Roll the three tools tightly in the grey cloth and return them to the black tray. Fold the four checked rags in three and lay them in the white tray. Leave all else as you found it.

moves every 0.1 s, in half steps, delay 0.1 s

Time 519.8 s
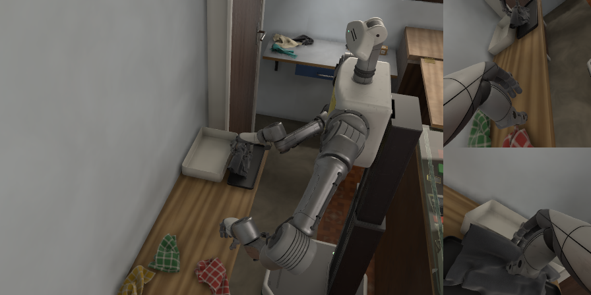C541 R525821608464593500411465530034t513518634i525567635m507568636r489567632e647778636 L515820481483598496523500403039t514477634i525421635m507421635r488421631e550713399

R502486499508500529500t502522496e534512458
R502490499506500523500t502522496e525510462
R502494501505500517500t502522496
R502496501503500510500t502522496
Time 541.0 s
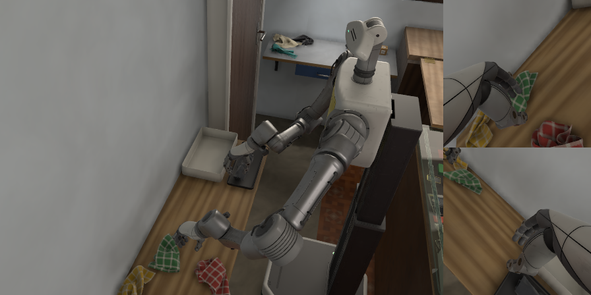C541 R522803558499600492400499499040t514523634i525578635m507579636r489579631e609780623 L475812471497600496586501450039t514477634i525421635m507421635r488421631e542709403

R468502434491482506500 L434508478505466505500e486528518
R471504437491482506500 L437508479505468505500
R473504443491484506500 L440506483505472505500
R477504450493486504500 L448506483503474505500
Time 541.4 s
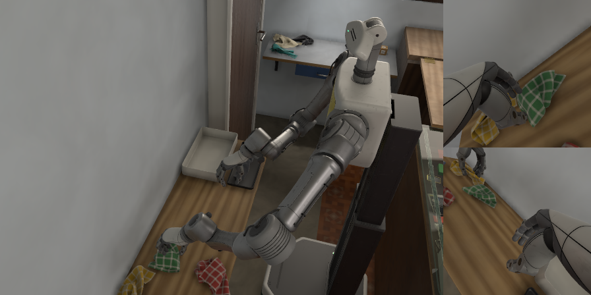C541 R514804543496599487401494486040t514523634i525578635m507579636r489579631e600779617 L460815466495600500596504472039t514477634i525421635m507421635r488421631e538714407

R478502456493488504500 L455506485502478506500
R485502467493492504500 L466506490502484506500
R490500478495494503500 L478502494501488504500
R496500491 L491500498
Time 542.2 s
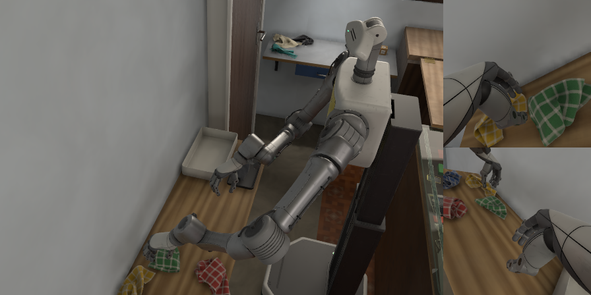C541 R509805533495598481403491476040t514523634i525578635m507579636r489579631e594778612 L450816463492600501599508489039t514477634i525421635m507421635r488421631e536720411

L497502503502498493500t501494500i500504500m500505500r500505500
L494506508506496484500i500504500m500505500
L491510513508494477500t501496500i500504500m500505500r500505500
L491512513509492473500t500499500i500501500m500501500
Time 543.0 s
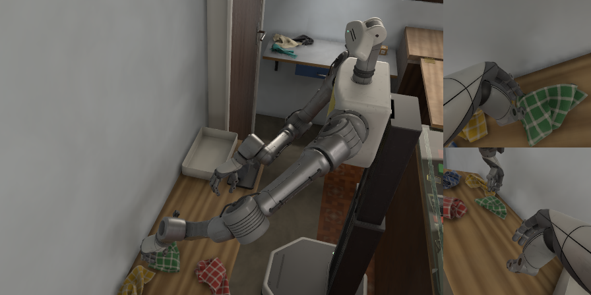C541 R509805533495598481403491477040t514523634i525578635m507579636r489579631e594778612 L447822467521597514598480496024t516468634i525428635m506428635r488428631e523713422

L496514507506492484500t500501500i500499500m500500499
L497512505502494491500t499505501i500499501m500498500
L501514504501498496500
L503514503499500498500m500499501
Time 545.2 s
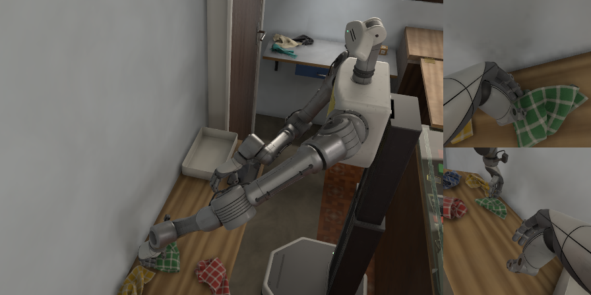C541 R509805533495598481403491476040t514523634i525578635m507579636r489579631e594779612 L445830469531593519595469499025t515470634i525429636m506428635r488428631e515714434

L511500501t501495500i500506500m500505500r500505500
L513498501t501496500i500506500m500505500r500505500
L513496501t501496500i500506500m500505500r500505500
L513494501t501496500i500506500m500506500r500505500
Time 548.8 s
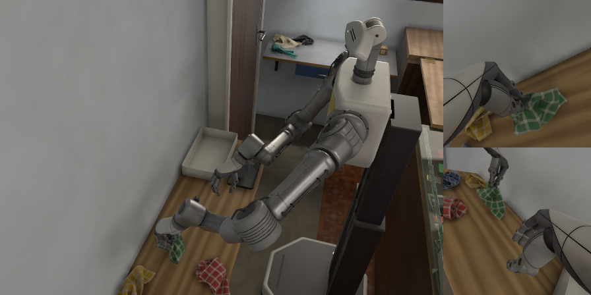C541 R509805533495598481403491476040t514523634i525578635m507579636r489579631e594779612 L458809475508600506599493485000t517458635i526446636m506446636r488448631e529707413

Lt503473489
Lt503473489
Lt503473489
Lt503473489
R501498502496502499500t500502499i500498500m500498499r500498500 L505490505t503473489
R497498505489502497500t501506499 L510474508501502502500t503473489
R494500508480502495500t500501500i500500501r500500501 L518454512501504504500t503473489
R489500511473504493500t500501500i500499500r500499500 L523440517502504506500t503473489
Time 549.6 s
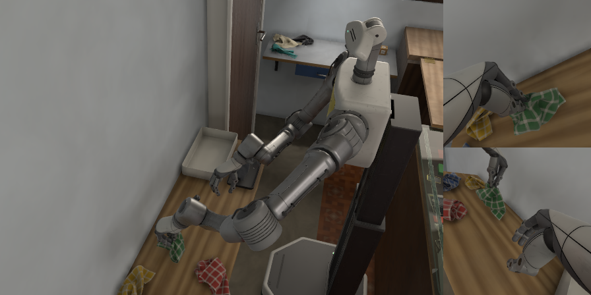C541 R508805533496597477403491478036t514525634i525577635m507577635r489578631e595779612 L459806475507600506599493485000t517458635i526446636m506446636r488448631e530706412

R487498512466506490500t500498500i500499500 L524434519500504506500t503473489
R487498512464506491500t500499500 L525430522502506506500t503473489e509460487
R485502512465506493500 L527430524501506504500t503473489e506454490
R486502510465506493500 L526436522501506502500t503473489
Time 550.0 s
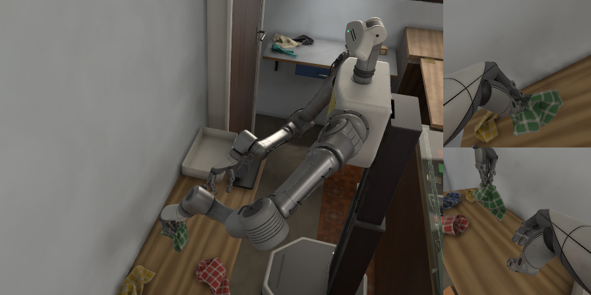C541 R506805534502590456402493483035t514525634i525576635m507577635r489577631e598779616 L463793479503600506598498481000t517458635i526446636m506446636r488448631e533698408

R488502509467506492500e504498515 L525442522501506502500t503473489
R487500507467506494500 L523446523t503473489
R487502506467506494500 L524450527502504499500t503473489
R486506504469506494500 L526450528501506498500t503473489
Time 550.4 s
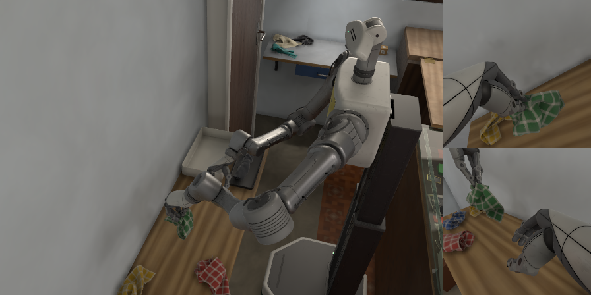C541 R502805535504575434401495488036t514525634i525576635m507577635r489577631e600779619 L468780484501600507598500478000t517458635i526446636m506446636r488448631e535690406

R485506500469506494500 L526450528501506498500t503473489
R487504497467506494500 L525454531502504499500t503473489
R487504497470506496500 L522458529502504499500t503473489
R489504497474506496500 L521462525502504499500t503473489
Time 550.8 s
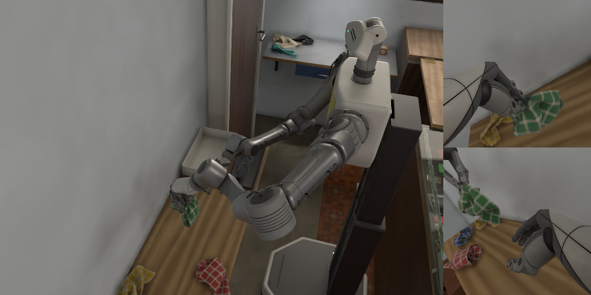C541 R499806534505557418400498493036t514525634i525576635m507577635r489577631e600779620 L473770490502600508597500474000t517458635i526446636m506446636r488448631e535685406

R490504494479506497500 L518468522502504499500t503473489
R495502495485504498500 L517478518t503473489
R498502499491502498500 L511486511502502499500t503473489
R500500500496502499500 L506492507t503473489
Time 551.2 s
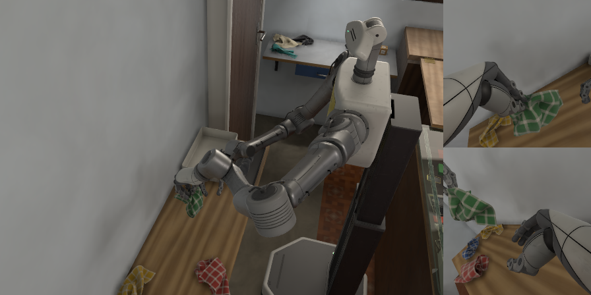C541 R496807532503543410400499497036t514525634i525576635m507577635r489577631e598778620 L477763494503600509596500472000t517458635i526446636m506446636r488448631e535683406

Lt503473489
Lt503473489
Lt503473489
Lt503473489
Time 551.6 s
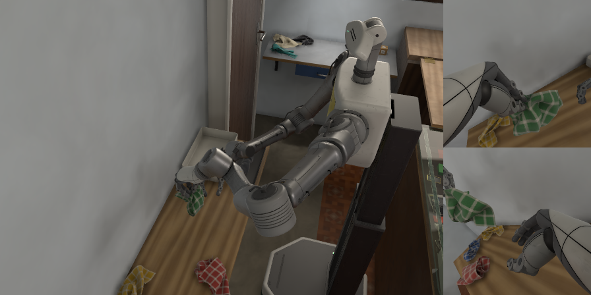C541 R495807532502541409400500498036t514525634i525576635m507577635r489577631e598778620 L477763495503599510596500471000t517458635i526446636m506446636r488448631e536682406

Lt503473489
Lt503473489
R502498501 L502498501t503473489
Lt503473489
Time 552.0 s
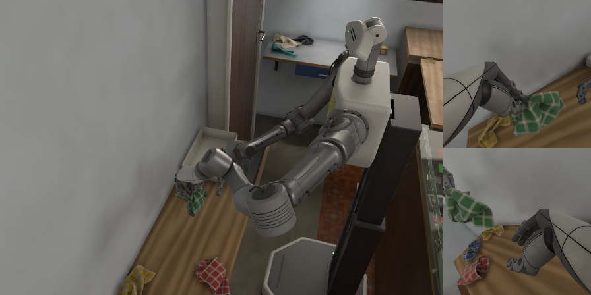C541 R495807532502541409400500498036t514525634i525576635m507577635r489577631e598778620 L477763495503599510596500471000t517458635i526446636m506446636r488448631e536682406

L502498501t503473489
Lt503473489
Lt503473489
Lt503473489
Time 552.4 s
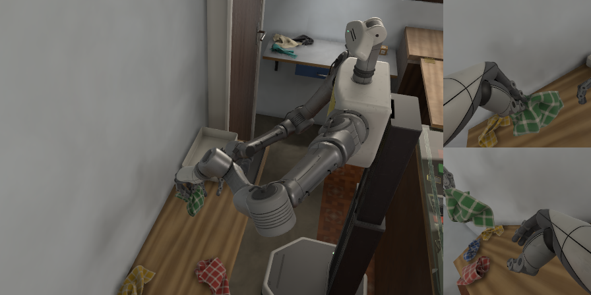C541 R495807532502541409400500498036t514525634i525576635m507577635r489577631e598778620 L477763495503599510596500472000t517458635i526446636m506446636r488448631e536682406

Lt503473489
Lt503473489
Lt503473489
Lt503473489
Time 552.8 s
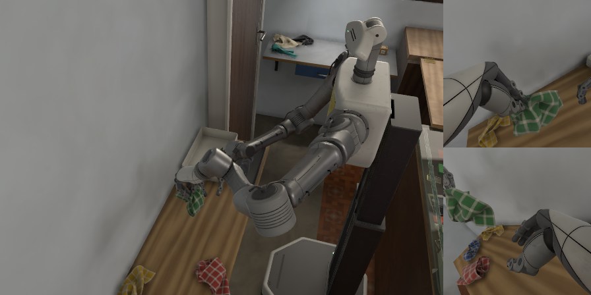C541 R495807532502541409400500498036t514525634i525576635m507577635r489577631e598778620 L477763495503599510596500471000t517458635i526446636m506446636r488448631e536682406

R502496499496500499500 L502496501t503473489
R501492498491500496500 L504494501500504500500t503473489
R501490498486498493500 L505492503500508500500t503473489
R499486496481498491500 L507492502500510500500t503473489
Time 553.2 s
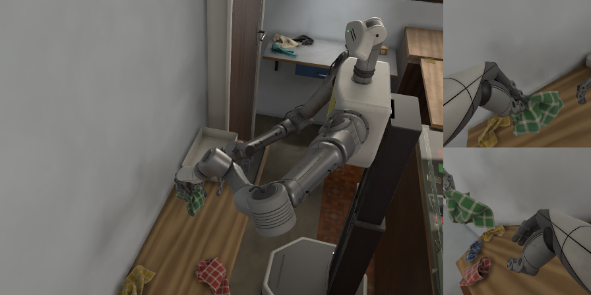C541 R495806532503538408400501498036t514525634i525576635m507577635r489577631e597777620 L477762495503599510596500470000t517458635i526446636m506446636r488448631e536682406

R499484496476500488500 L507490502500510500500t503473489
R500482494474500486500 L507490502500512500500t503473489
R500480492472500487500 L509488504500514500500t503473489
R498478492471500485500 L509488504500514500500t503473489
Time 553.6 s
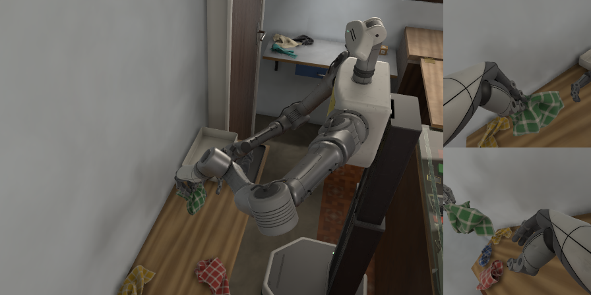C541 R495803530506521402400509496036t514525634i525576635m507577635r489577631e593774624 L478761495504599510593500463000t517458635i526446636m506446636r488448631e537680405

R499478490469500483500 L509488504500514500500t503473489
R501478489469502483500 L509488502500516500500t503473489
R502478491469504485500 L509488502500516500500t503473489
R500478492469504485500 L507486504500514500500t503473489
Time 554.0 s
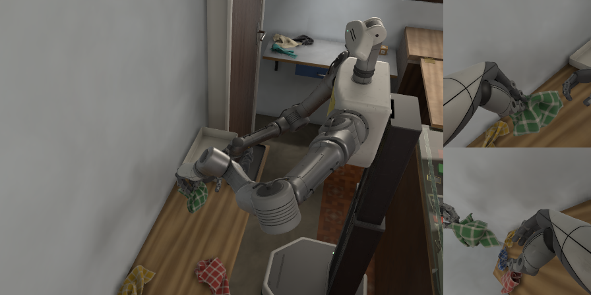C541 R494798527506497400402520494036t514525634i525576635m507577635r489577631e593776619 L479759496505599509588500453000t517458635i526446636m506446636r488448631e538678404

R499480490471504485500 L507488504500514500500t503473489
R501480489473504484500 L507490504500514500500t503473489
R502484493477506485500 L507490504500512500500t503473489
R502486493480506489500 L507490502500510500500t503473489
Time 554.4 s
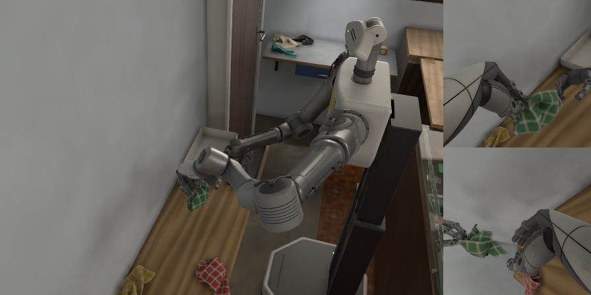C541 R493793525501475403405529491036t514525634i525576635m507577635r489577631e596779612 L480757496506599509582500443000t517458635i526446636m506446636r488448631e539676404

R502488493483504492500 L507492502500508500500t503473489
R503490495488502493500 L507494502500506500500t503473489
R503492497493502496500 Lt503473489
L503496503t503473489
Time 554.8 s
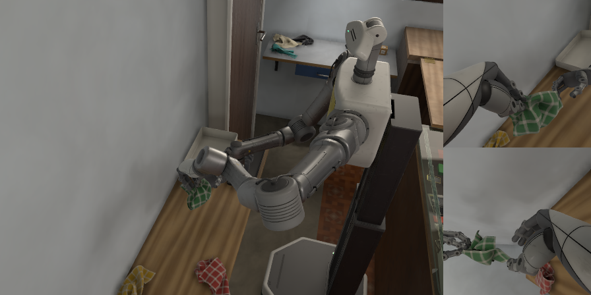C541 R493790524496464407407535490036t514525634i525576635m507577635r489577631e598781607 L481755496507599508579500438000t517458635i526446636m506446636r488448631e540674404

Lt503473489
Lt503473489
Lt503473489
R502498501 Lt503473489
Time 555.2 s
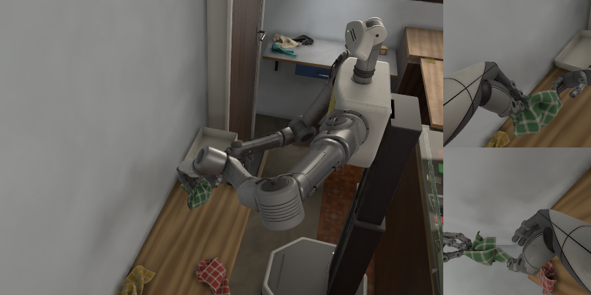C541 R493790524495462408407536491036t514525634i525576635m507577635r489577631e599781607 L481755496507599508578500438000t517458635i526446636m506446636r488448631e540674404

Lt503473489
Lt503473489
Lt503473489
Lt503473489
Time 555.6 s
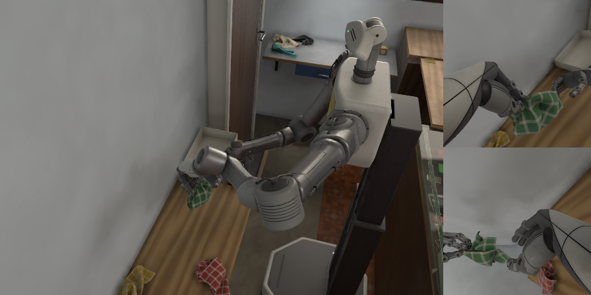C541 R493790524495462407407536491036t514525634i525576635m507577635r489577631e599781607 L481755496507599508578500438000t517458635i526446636m506446636r488448631e540674404

Lt503473489
Lt503473489
Lt503473489
Lt503473489
Lt503473489
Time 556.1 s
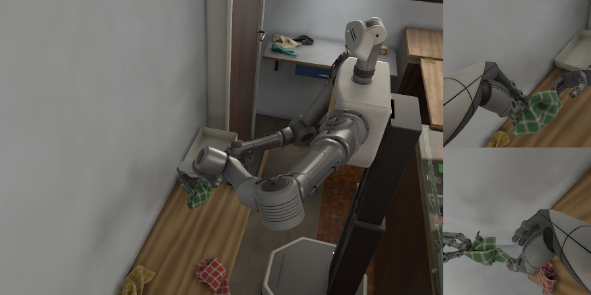C541 R493790524495462407407536491036t514525634i525576635m507577635r489577631e599781607 L481755496507599508578500438000t517458635i526446636m506446636r488448631e540674404

Lt503473489
Lt503473489
R502494491e490496501 Lt503473489
R501488479 Lt503473489
R500484469 Lt503473489
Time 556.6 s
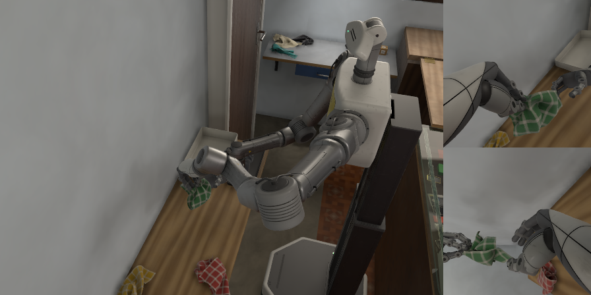C541 R493789523495462408407536491036t514525634i525576635m507577635r489577631e598781607 L481755496507599508578500438000t517458635i526446636m506446636r488448631e540674404

R500482461 Lt503473489
R501484465 Lt503473489
R501486473 Lt503473489
R502492485 Lt503473489
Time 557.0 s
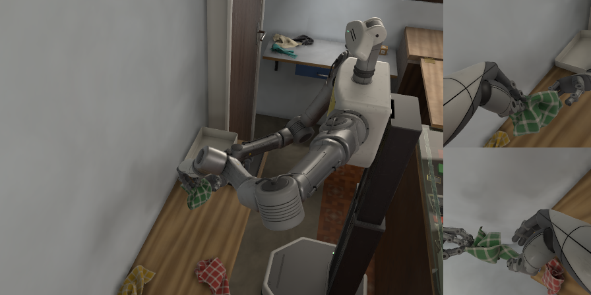C541 R492786514495462408407535490036t514525634i525576635m507577635r489577631e595780604 L481755496507599508578500438000t517458635i526446636m506446636r488448631e540674404

Lt503473489
Lt503473489
Lt503473489
Lt503473489
Ri500499500 Lt503473489
Rt501503500i500496500m500497500r500497500 Lt503473489
Rt501504500i500495500m500496500r500496500 Lt503473489
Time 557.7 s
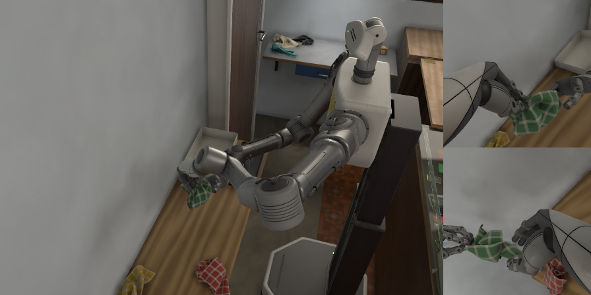C541 R492785513495462407407536491035t514525634i525576635m507577635r489577631e595780604 L481755496507599508578500438000t517458635i526446636m506446636r488448631e540674404

Rt501504500i500495500m500496500r500496500 Lt503473489
Rt501504500i500495500m500496500r500496500 Lt503473489
Ri500495500m500496500r500496500 Lt503473489
Rt501503500i500495500m500496500r500496500 Lt503473489
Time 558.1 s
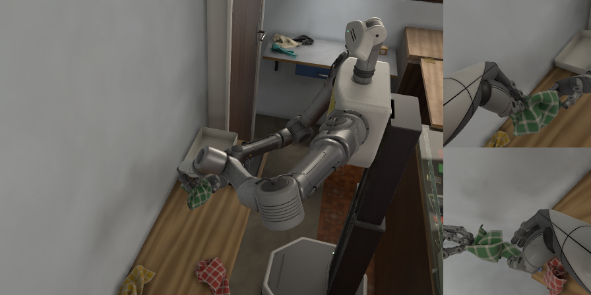C541 R492785513495462407407536491025t515529634i525570636m507572635r489572631e595780604 L481755496507599508578500438000t517458635i526446636m506446636r488448631e540674404

Rt501503500i500494500m500496500r500496500 Lt503473489
Rt501503501i500494500m500496501r500496500 Lt503473489
Rt501503500i500494499m500496500r500496500 Lt503473489
R502496501t501504500i500494500m500495500r500496500 Lt503473489
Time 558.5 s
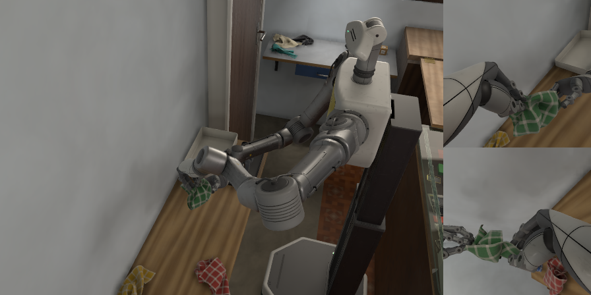C541 R492785513495462407407536491016t516533634i525563636m507567635r489567631e595780604 L481755496507599508578500438000t517458635i526446636m506446636r488448631e540674404

Rt501505500i500495500m500495500r500496500 Lt503473489
Ri500495500m500495500r500496500 Lt503473489
Rt501504500i500494499m500495500r499496500 Lt503473489
Rt501505500i500495499m500495500r499496500 Lt503473489
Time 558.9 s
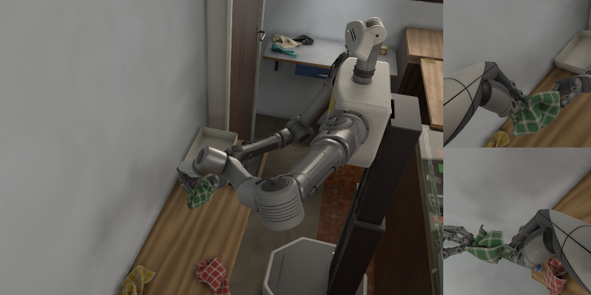C541 R492785513495462407407536491003t517538634i525555636m507560635r489561631e595780604 L481755496507599508578500438000t517458635i526446636m506446636r488448631e540674404

Rt501505500m500495500r500496500 Lt503473489
Rt501506500m500494500r500496500 Lt503473489
Rt501507500m500495500r500495500 Lt503473489
Rt501508499r500495500 Lt503473489
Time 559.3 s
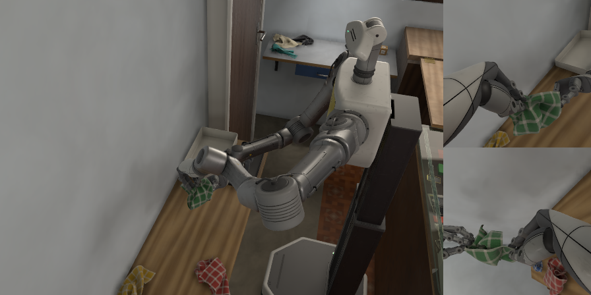C541 R492785513495462407407536491000t517541635i526554636m507555636r489557631e595780604 L481755496507599508578500438000t517458635i526446636m506446636r488448631e540674404

Rt502512496i498493497m499495497 Lt503473489
Rt503522492i496488495m499492496r500498500 Lt503473489
Rt504531487i495483493m499489495 Lt503473489
Rt504531487m499489495 Lt503473489
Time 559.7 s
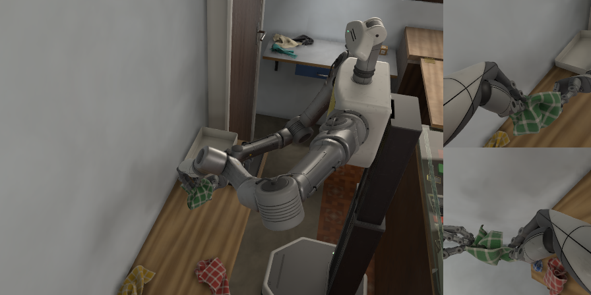C541 R492785513495462407407536491000t517542636i526554636m507554636r489552631e595780604 L481755496507599508578500438000t517458635i526446636m506446636r488448631e540674404

Rt504530487 Lt503473489
Rt504530487i498482492 Lt503473489
Rt504530487 Lt503473489
Rt504530487 Lt503473489
Rt504530487 Lt503473489
Rt504530487 Lt503473489
Rt504530487 Lt503473489
Rt504530487e504504484 Lt503473489
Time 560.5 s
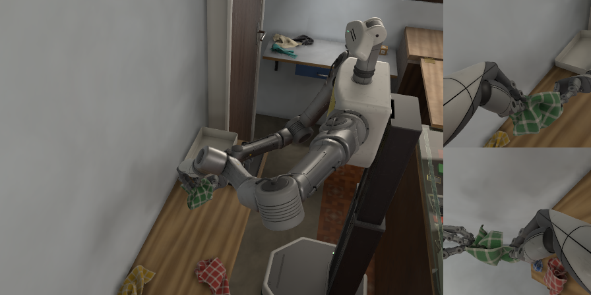C541 R492785513495462407407536491000t517543635i524554636m507552637r488551631e595780604 L481755496507599508578500438000t517458635i526446636m506446636r488448631e540674404

Rt504530487e513508472 Lt503473489
R503496503502500499500t504530487 Lt503473489
R504494507509500502500t504530487 Lt503473489
R504490515514498507500t504530487 L502498501500498500500t503473489
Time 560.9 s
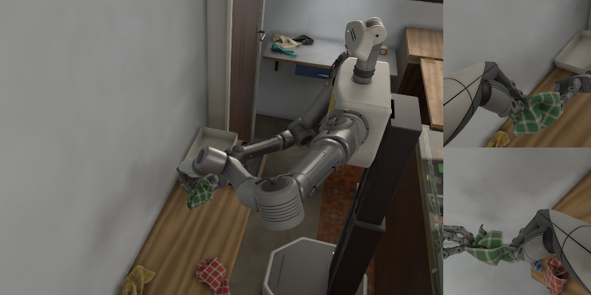C541 R492785513495463407407536491000t517543635i524554636m507552636r488551631e597781602 L481755496507599508578500438000t517458635i526446636m506446636r488448631e540674404

R505488519519498508500t504530487 L502498501502496499500t503473489
R504486522525498508500t504530487e469472570 Lt503473489
R508482523527498509500t504530487e480478557 L504498501502496499500t503473489
R510476522527498509500t504530487i496483492e506498523 L504496501501496498500t503473489
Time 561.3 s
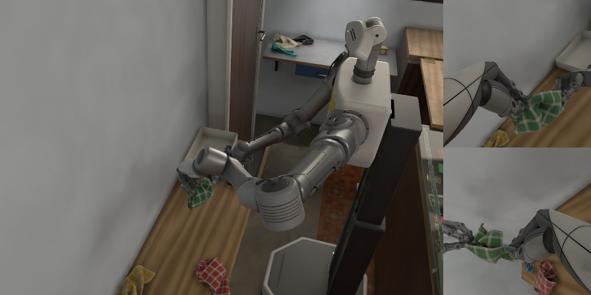C541 R493784517498477403406532494000t517543635i524554636m507552636r488551631e592777615 L481755496507599509580500439000t517458635i526446636m506446636r488448631e540674404

R509474520530498511500t504530487e522510498 L504496501501496498500t503473489
R508474521532500510500t504529487e520510491 L504496501502494499500t503473489
R508476523534500510500t503529488i494486494 L504498501504494499500t503473489
R506476523534500510500t503529488 L504498501504496499500t503473489
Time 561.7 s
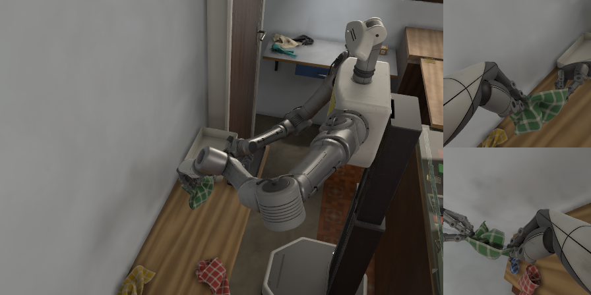C541 R494780521500500400404526500000t517544635i528551635m507552636r488551631e596778617 L482755496508599511582500443000t517458635i526446636m506446636r488448631e540674404

R506476523533502508500t503528488i495485493 L502498501502494499500t503473489
R506474521533502506500t504530487i500483492 L502498499502494499500t503473489
R505476519533500506500t504530486 L504498499501496498500t503473489
R506476515531500506500t504530487i494486494 L504496501501496498500t503473489
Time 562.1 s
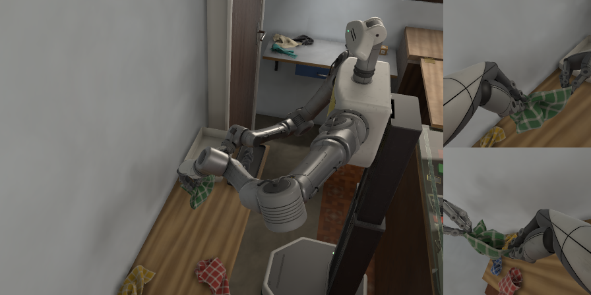C541 R495776526498526403402521507000t517543636i527552635m507551636r488551631e597778617 L482755496509599514584500446000t517458635i526446636m506446636r488448631e541675403

R506474515530502504500t504530487 L503496503502494499500t503473489
R506472515530502504500t504530487 L504496501504494499500t503473489
R506470513532502504500t504530487 L504496499504494499500t503473489
R505466511534502503500t504530487 L504498499502492499500t503473489
